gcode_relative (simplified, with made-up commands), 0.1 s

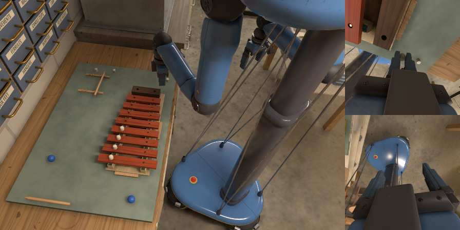R 195 -223 127, 0 0 -100, -7 -100 0, 94. L 379 173 77, 0 -1 -100, 86 -51 1, 15. Base. Camera -307 695 930, 46 -41 -79, -62 -79 4

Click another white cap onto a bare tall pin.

T2 G91 G1 X8.6 Y17.9 Z9.4 A0.3 B-0.3 C-1.0 S0.4
